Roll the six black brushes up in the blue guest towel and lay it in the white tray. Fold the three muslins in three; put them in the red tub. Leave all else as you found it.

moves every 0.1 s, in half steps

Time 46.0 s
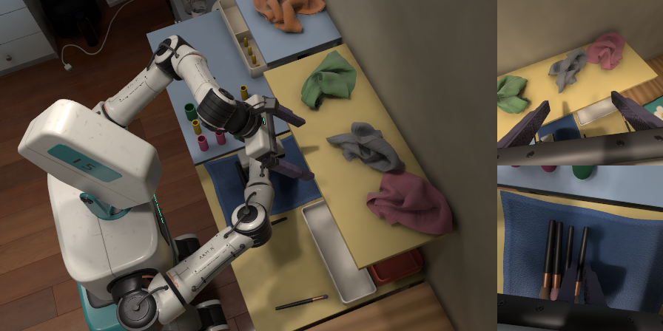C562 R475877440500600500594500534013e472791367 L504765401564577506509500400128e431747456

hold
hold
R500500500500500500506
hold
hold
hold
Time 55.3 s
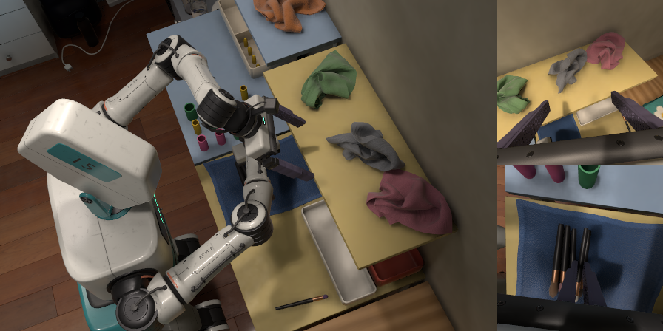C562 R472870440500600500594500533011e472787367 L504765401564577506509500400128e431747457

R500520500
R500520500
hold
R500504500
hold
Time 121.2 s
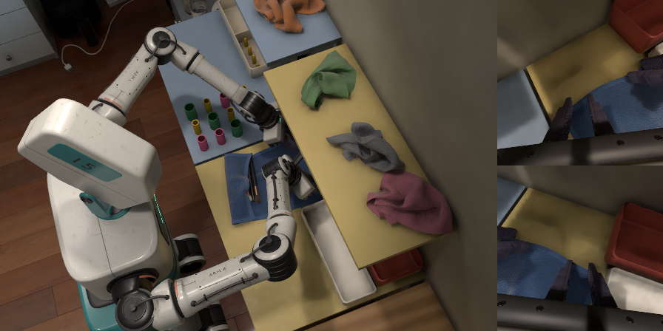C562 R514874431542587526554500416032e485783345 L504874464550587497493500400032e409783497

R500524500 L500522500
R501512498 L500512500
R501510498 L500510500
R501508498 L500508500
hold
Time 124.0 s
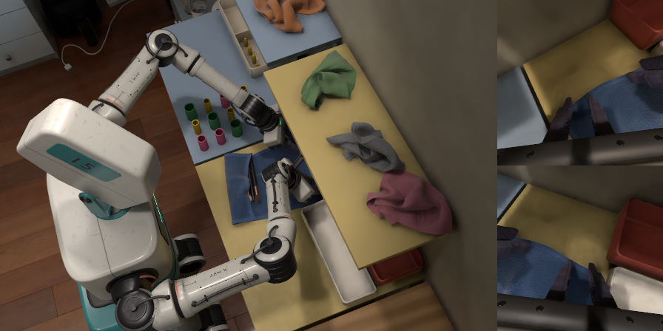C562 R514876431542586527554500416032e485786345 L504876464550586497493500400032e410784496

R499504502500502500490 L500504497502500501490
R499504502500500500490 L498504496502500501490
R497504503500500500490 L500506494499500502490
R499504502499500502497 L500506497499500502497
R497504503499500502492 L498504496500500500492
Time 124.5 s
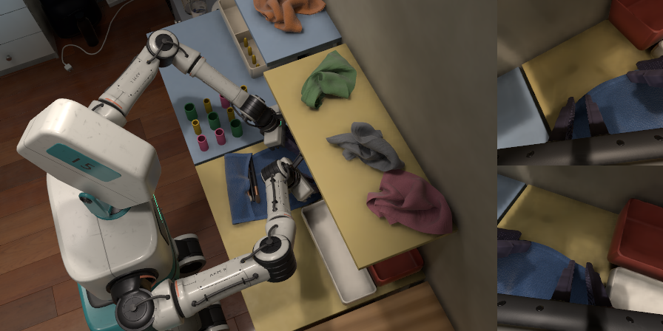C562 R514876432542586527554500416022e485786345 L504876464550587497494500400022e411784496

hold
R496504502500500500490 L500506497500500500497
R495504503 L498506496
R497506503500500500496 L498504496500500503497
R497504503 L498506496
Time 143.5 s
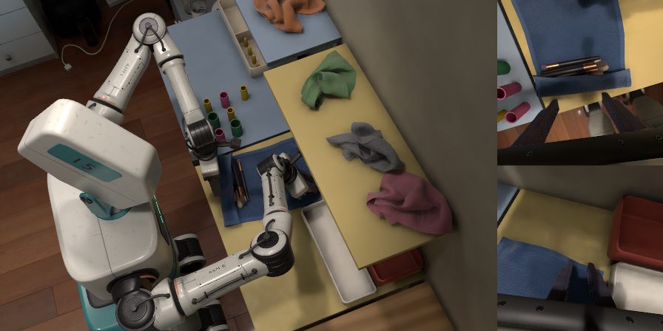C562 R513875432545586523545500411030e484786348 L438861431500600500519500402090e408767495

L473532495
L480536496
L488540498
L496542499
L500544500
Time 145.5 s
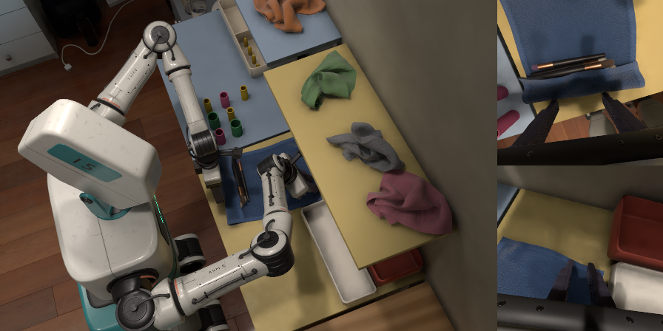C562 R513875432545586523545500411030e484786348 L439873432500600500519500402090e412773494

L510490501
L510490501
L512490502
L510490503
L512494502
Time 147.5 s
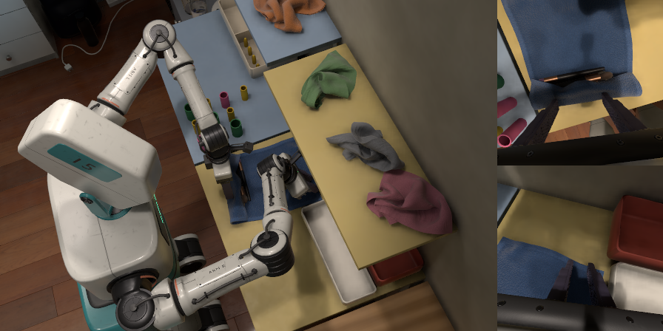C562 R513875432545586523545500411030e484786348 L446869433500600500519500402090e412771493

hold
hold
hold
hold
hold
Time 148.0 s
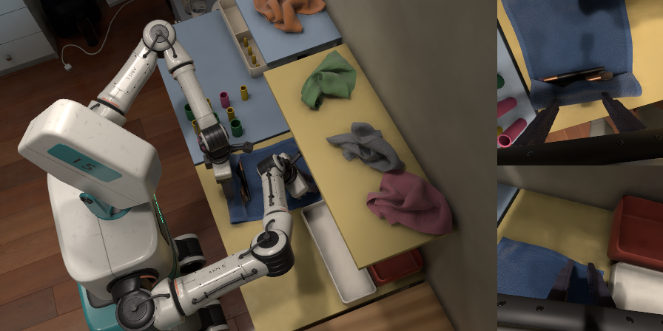C562 R513875432545586523545500411030e484786348 L446869433500600500519500402090e412771493

hold
hold
hold
hold
L507470504501502496490
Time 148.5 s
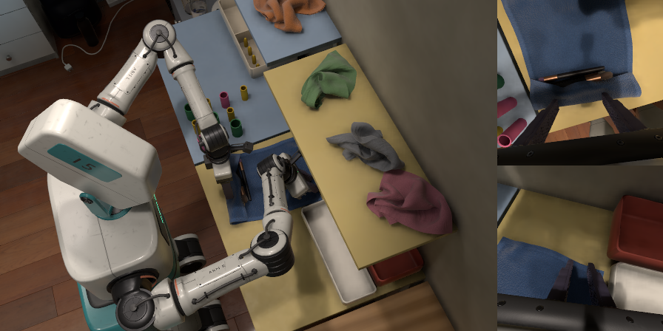C562 R513875432545586523545500411030e484786348 L446869433500600500519500402090e412771493

L521444510501504490490
L547454525501508483460e472476511
L574478539503510479460e478488510
L589490547504510477460
L589494547503508479460
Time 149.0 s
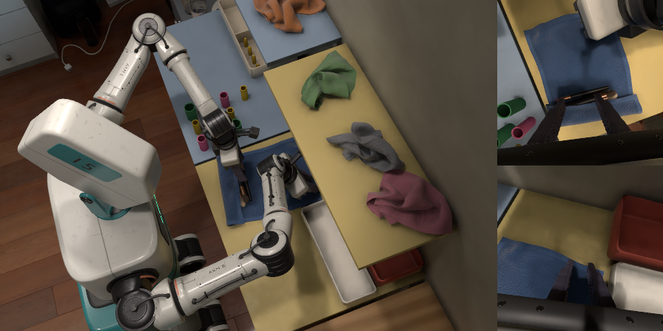C562 R513875432545586523545500411030e484786348 L461860441516599501512499401051e407767495

L588494548501508480500
L588496548503508479500
L588500548503508479500e500510503
L588504548503508479500e499510504
L582518546501508477500e502522504
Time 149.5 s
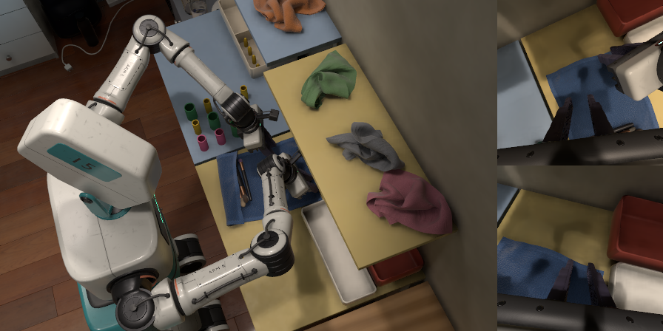C562 R513875432545586523545500411030e484786348 L483859453532595501505499400032e406771497

L576536543501508477500
L570550541501508477500
L560556535501508480500
L534538519
L512514505
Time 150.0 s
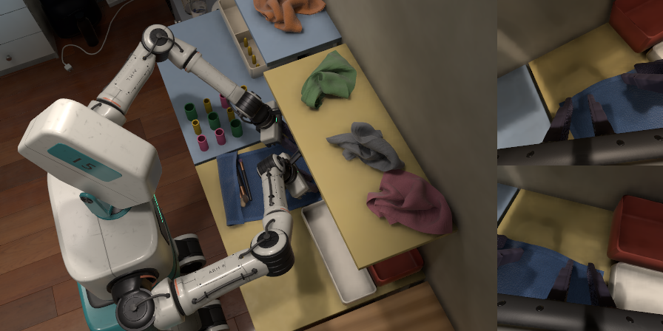C562 R513875432545587522545500411030e484786348 L502871464549587499497500400032e408780497

hold
L498500499
hold
hold
R501500498500500500503 L504508501
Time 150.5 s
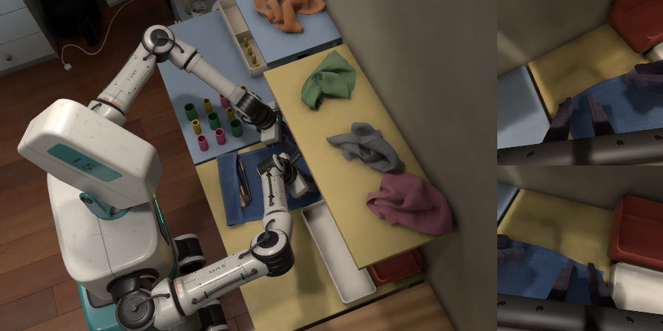C562 R513875432545586523545500411030e484786348 L502871464550587499497500400032e409780497

R501502496 L512518502
R501502496 L512522502
R501502496 L512520502
R500504497 L507514501
R500506497 L503508500
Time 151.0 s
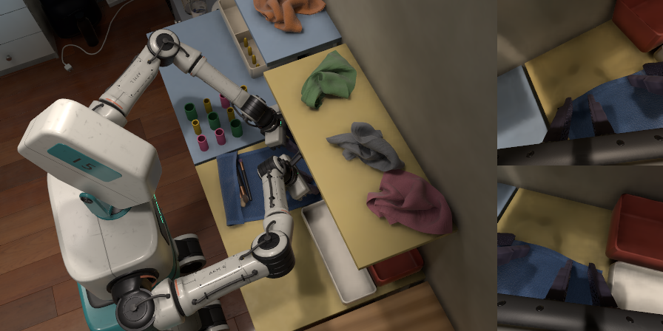C562 R513876431545586523545500411033e484786347 L505876464549587499497500400032e411783495

R500506500 L500506500
R500506500 L500508500
R500506500
hold
hold
R500504500499500502494 L498506499500500500495
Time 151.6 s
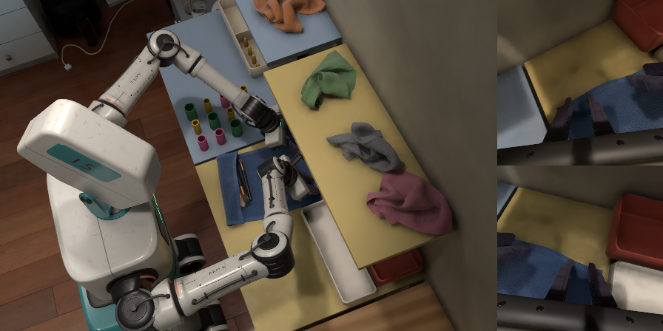C562 R513876431545586523545500411033e484787348 L505876464550587499497500400032e412784495

R499504502499500502490 L498506499500500500490
L498506496500500500490
R497504503500500500490 L500506494499500502490
R499504502500500500496 L498506496499500502495
R497504503500500500490 L498506499500500500492
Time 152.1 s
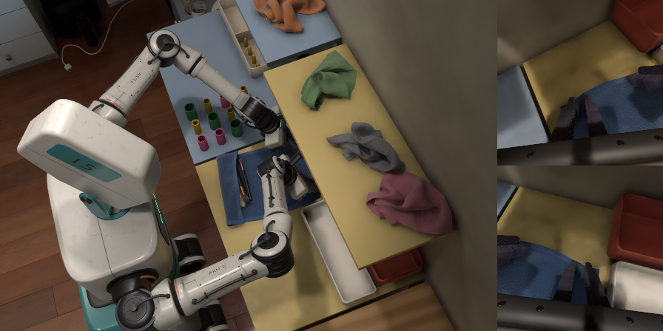C562 R513876432545586523545500411013e484787348 L505876463550586498497500400015e412784495

R499504504500500500496 L498506499
R499504504500500500497 L498506499500500503497
L498506496
R499504502 L498506496500500500497
R497504503
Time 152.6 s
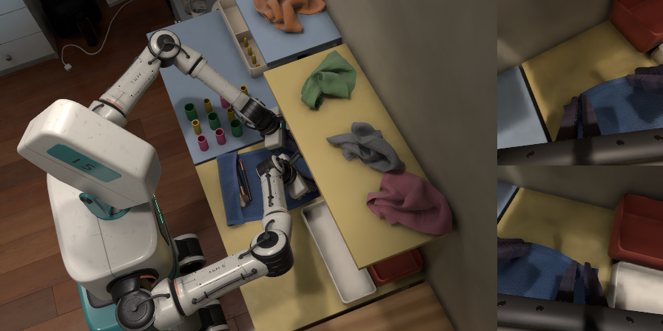C562 R513876432545586523545500411011e484787349 L505876462550586499497500400008e412784495

R497504503499500502492 L497506497499500502497
R497504503 L498506496
L498506496
R499504504 L498506496
R499504504502500501495 L498506496
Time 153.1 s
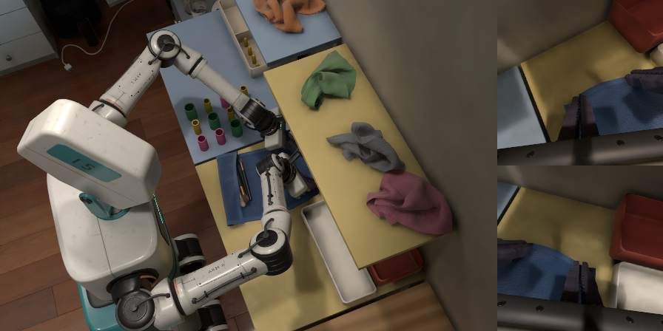C562 R512876433545586522545500411003e483787349 L505876462550587499497500400005e412784495

L498506496500500500490
hold
hold
hold
hold
R488484498502500501500e502480494 L487486497496500502500e500502500
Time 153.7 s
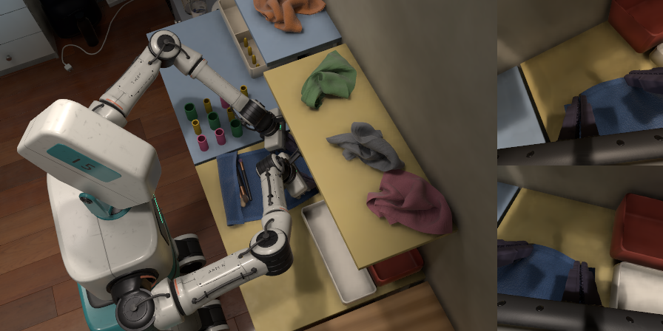C562 R512876433545586523545500411003e483787349 L504876461550586498497500400004e412784495

R478464495505500504500e506466484 L475468495493500502500e476476513
R472454492506500502500 L473456495492500501500e467472517
R470454493506500505500 L471456494493500502500
R468458494505500507500 L468460494495500503500
R465460494503500505500 L465464494495502503500
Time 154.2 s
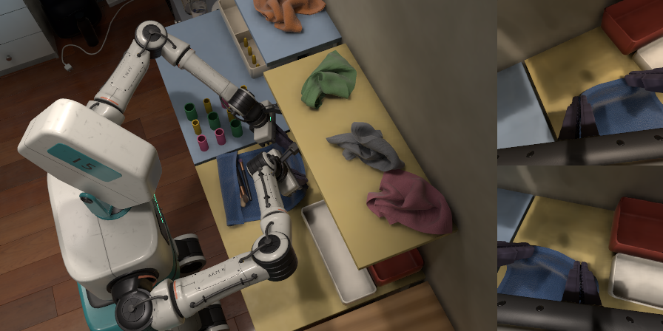C562 R504864431541587527545507411003e485779344 L496865460549587493497494400004e404778499

R462460492503500505500 L464464493493502505500
R462462492502500507500 L464464493493500505500
R460466492502500507500 L462468492495500506500
R458466493502498507500 L461470490495500506500
R457468492502498507500e498474490 L460470492493500505500
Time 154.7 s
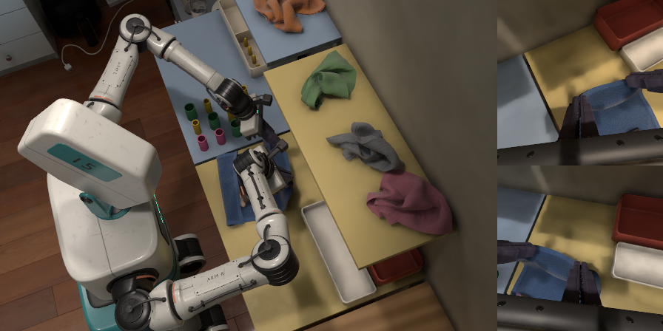C562 R493854429536588530545512411003e486773339 L486856458545589489497488401004e395775502

R457468492502500507500 L457470492493502505500
R452472491502500510500 L455472491494502508500
R452474491502498513500 L455474491494502510500
R451474490501496514500 L455476491494502513500e472488505
R451474490501498514500 L452478491493502515500e473486504
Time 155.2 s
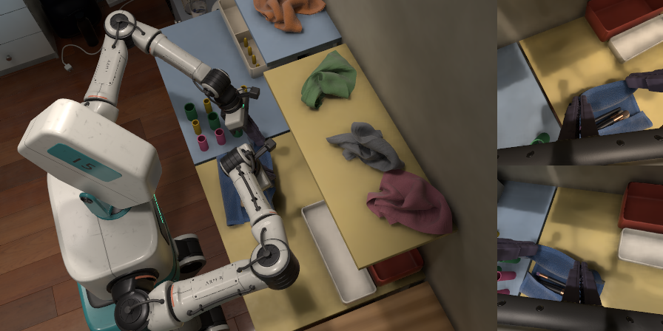C562 R480846426526591532545518412003e486768336 L473848455537591483497482402004e385773505

R450476491501498514500 L451478490491502513500
R448480490500498516500 L451478490492504512500
R445482490500498516500 L450482491494504513500
R445486490501496517500e501494490 L448488490493502515500
R444492489501496517500 L447492489491504516500
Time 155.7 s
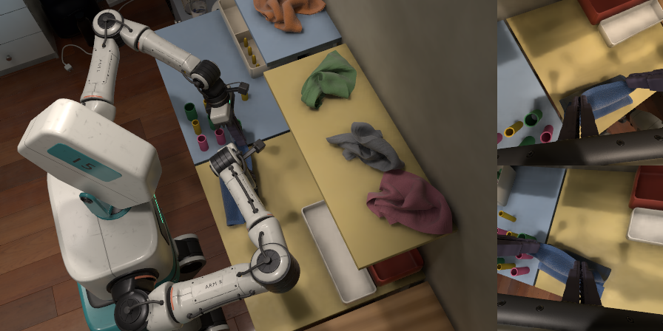C562 R467842424514593533544524413003e486766333 L461844453527593476497476403004e377773506

R442498490500496518500 L445496487493504518500
R441502489499494520500 L445502487494506519500
R441504489497494521500 L444504489493506520500
R441508489497494521500 L444506489492506522500
R441510489497494521500 L444508489493506520500
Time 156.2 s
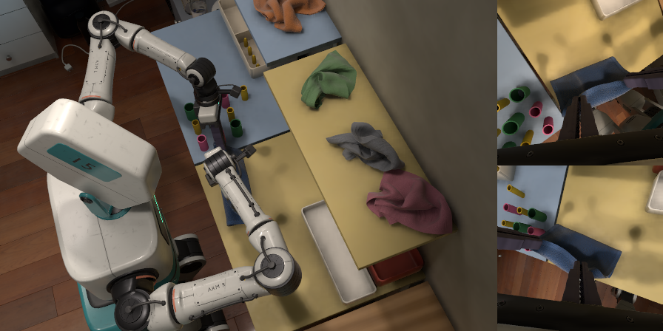C562 R449842420493595531543531415003e487770332 L444844449507595469497469405004e374774506

R442512490497494521500 L447512489493506520500e494500500
R447514492496494520500 L449514489494506519500
R467510496 L470508493
R490504499499498504500 L488504498499502504500
hold
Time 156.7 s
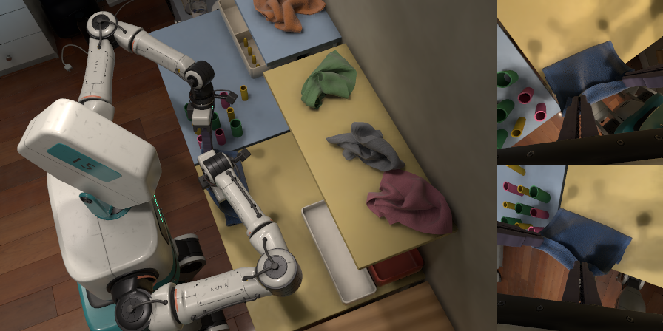C562 R440845419482594528542534416003e488775334 L435846448496594466497466406004e373775506

R501500498502500501500 L500500500499500502500
Re500492494
R500500500
hold
hold
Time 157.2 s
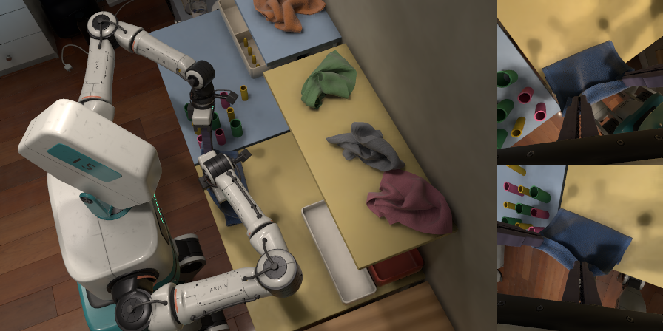C562 R440845419481594529542534416003e488774333 L435846448495594466497466406004e373775506

hold
R529492506502502491500 L529492506501498493500
R559484511504506485500 L558486512502494486500
R573484512504506483500 L569488514503494481500
R572490514504506483500 L571492513504494480500e518488497
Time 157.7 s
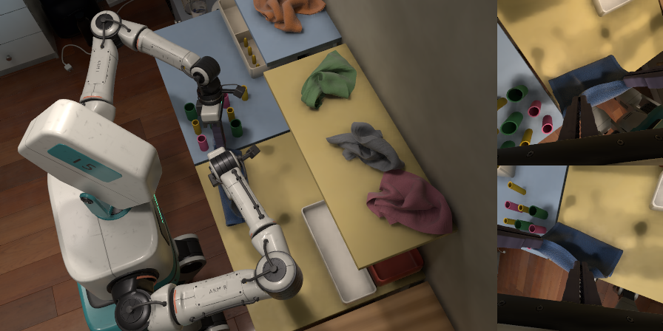C562 R452842421492594532543532415003e488772331 L447844450506594468497468405004e376774506

R572496514504506480500 L569496514505494478500
R572502514503506479500 L569502514507494480500
R571510513499506476500 L568510513508494478500
R571516513498506475500 L568516513511494478500
R569520514499506476500e493490518 L565520513511494478500
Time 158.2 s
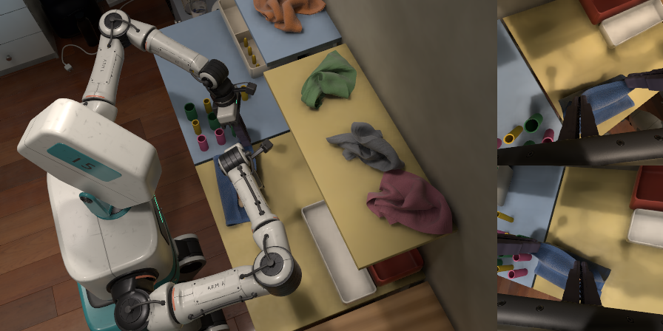C562 R472844425514594532544523413003e487769333 L466846454526594476497476403004e382773505

R568524513499506476500 L563524512511494478500e526496494
R566526512498504477500 L562526513511496481500
R563528512498502480500 L561526512511498483500
R561534512499502483500 L556532511510498485500
R556540511497502485500 L555536510510498488500
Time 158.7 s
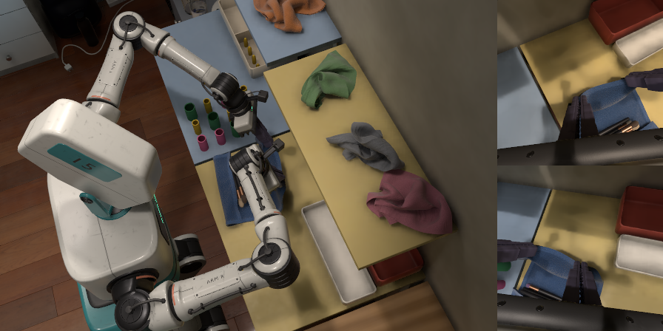C562 R489852428532590530545514412003e486771337 L482854457541590486497486401004e391773503

R553542511496502486500 L552538510509498489500
R552544510496502486500 L549540510509498489500
R552544510496500486500e495520525 L548542512510498488500
R549544510498500487500 L546542510509498489500
R548546509495502490500 L545542509508500494500e540514484
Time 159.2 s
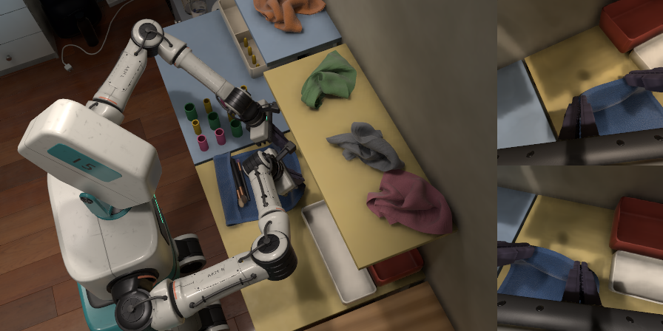C562 R503865431542587526545505411003e485777344 L496866460549587494497494400004e402778500

R545548509494500495500 L543544508508500496500e548512478
R545550509495500496500 L542546509507500498500e545518478
R539548507495500496500 L538544508507500498500
R523530504 L520526507506500500500
L506508502
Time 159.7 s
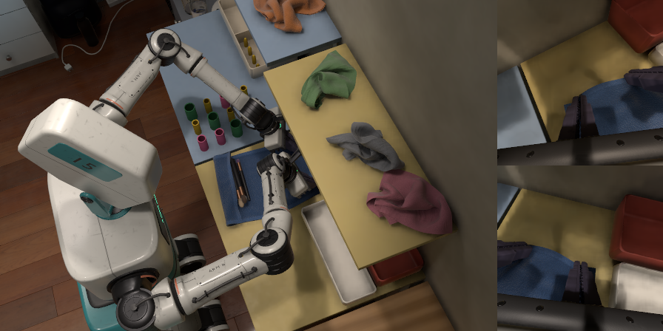C562 R513876433545587523545500411003e483786349 L504876462550587498497500400004e412782495

R500498500
hold
hold
L500498500500500500526
hold
hold
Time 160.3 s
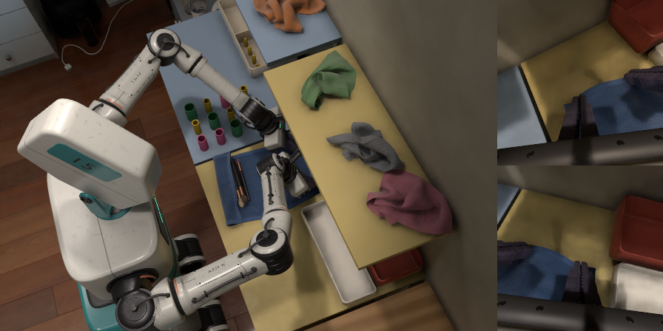C562 R513875433545587523545500411003e483786349 L504875462550587498497500400004e412782495

hold
hold
hold
hold
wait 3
L479472500500498500540
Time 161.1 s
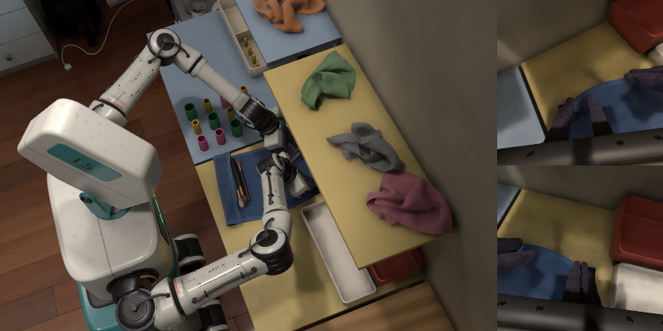C562 R513875433545587523545500411003e483786349 L504875462550587498497500400030e412782495

L457446498499494504540
R500498500498500499500 L450446497497486510540
L451462493493476518540
L449468489490472521540
L443470483490472521540
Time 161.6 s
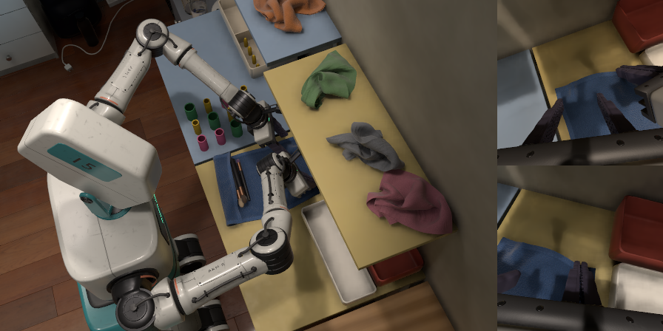C562 R513875433545587522545500411003e483786350 L492863460540591501513496401070e406775498

L439472482492472522538
L439478482492472522500
L442486479490472521500e498482496
L446490480492472519500e497482497
L459496483494470513500e500486497
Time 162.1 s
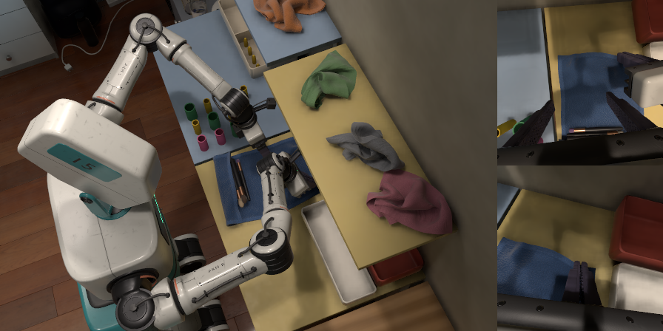C562 R513875433545586522545500411003e483786350 L477858455524597502537493408108e404769497

L469500487495468509500
L475502486495466506500
L476500488496466505500
L478500486496466505500
L476502485495464506500
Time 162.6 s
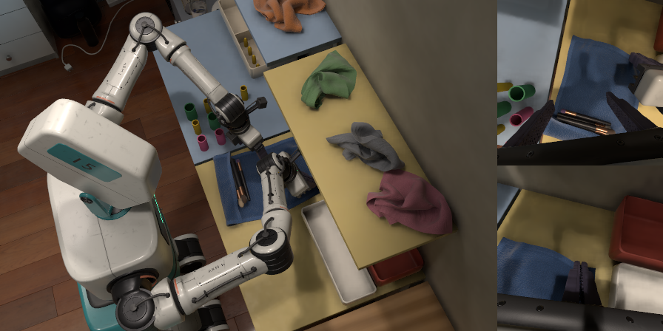C562 R513875433545586522545500411003e483786349 L468858451516599504567492426108e405768497

L475502484495464506500
L475502484496466505500
L476502482496466505500
L477500481496466505500
L477502481495466506500e508492494
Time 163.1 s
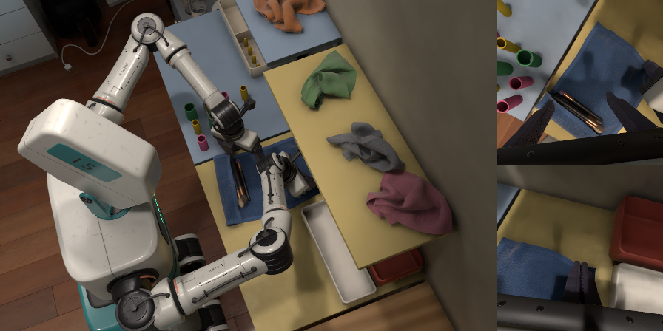C562 R513875433545586522545500411003e483786349 L462858447510599504586493450108e406768496

L479502482495466506500
L480502483496466505500
L479502485496466505500
L480502483496466505500
L482502484495466506500
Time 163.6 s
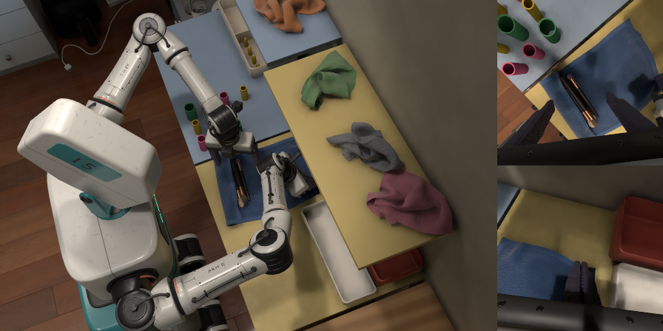C562 R513875433545586522545500411003e483786350 L456859442505600503598496481108e408767495

L485502484495466506500
L485506484496466505500
L480528475497466503500e516504490
L478546468499468502500
L484534476500482500500
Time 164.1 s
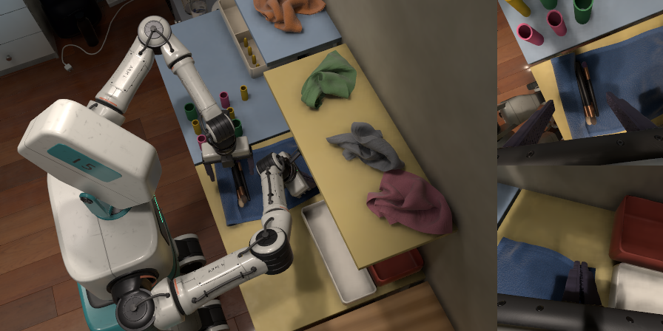C562 R513875433545586522545500411003e483786349 L451864435500600500599500516108e411768493

L495512490
hold
hold
L500514500
L500528500
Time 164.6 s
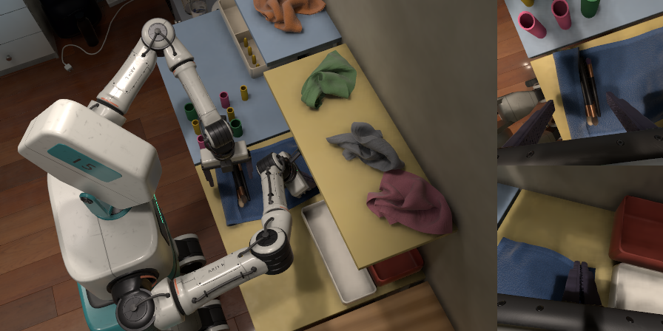C562 R513875433545586522545500411003e483786349 L450867434500600500598499518108e413769492

L500534500
L502534501
L500534500
L500530500
L500518500
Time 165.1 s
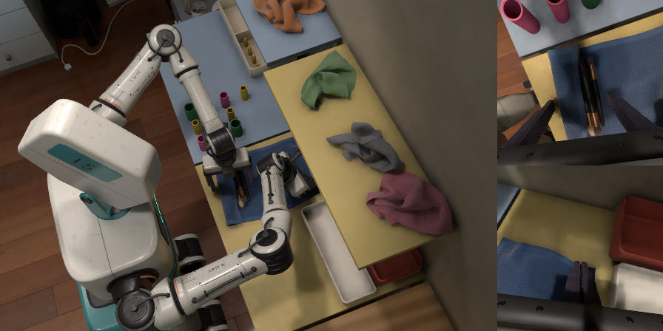C562 R513875433545586522545500411003e483786349 L450876434500600500598500518108e415775492

L500506500
hold
hold
L506500502
L513498503
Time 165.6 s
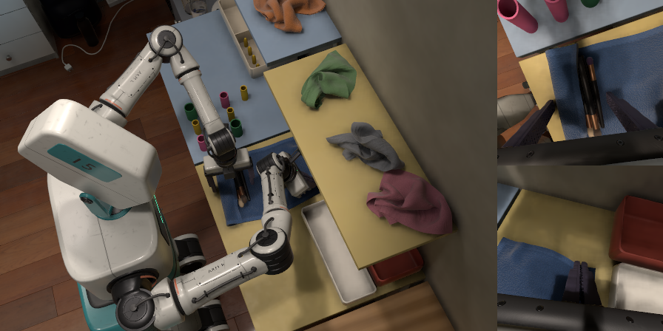C562 R513875433545586522545500411003e483786349 L451877435500600500598500518108e416775492

L514496502
L512494502
L510492503
L512490502
L512490502500498500500
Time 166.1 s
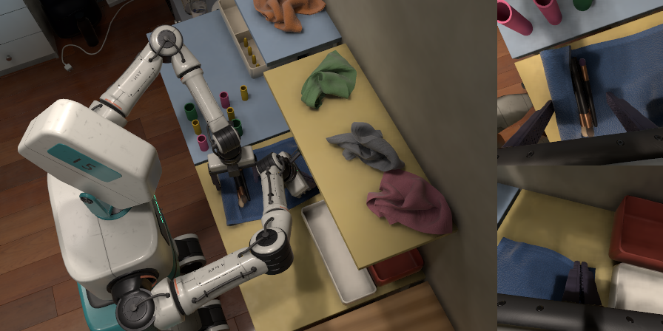C562 R513875433545586522545500411003e483786349 L454875435500600500598500518108e416774491

L510490501
L509490502
L510488503
L510488503e501486496
L509490502e503490497
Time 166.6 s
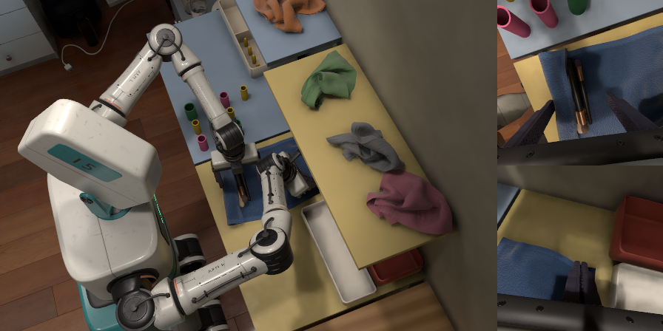C562 R513875433545586522545500411003e483786349 L457872436500600500598500519108e416772491

L510492501e501494498
L512492502
L513492503
L513492503
L512496502
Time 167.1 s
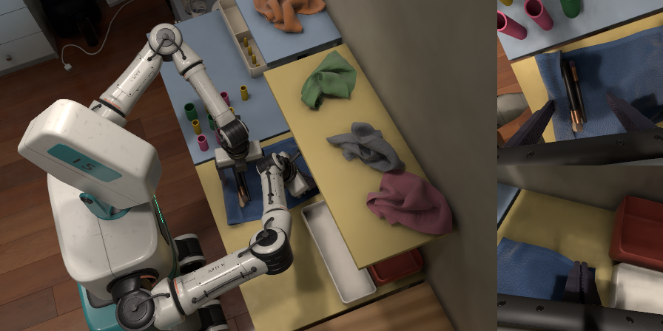C562 R513875433545586522545500411003e483786349 L460870436500600500598500519108e417771490

L512496502
L509498502
hold
hold
hold
L494500498500500500488
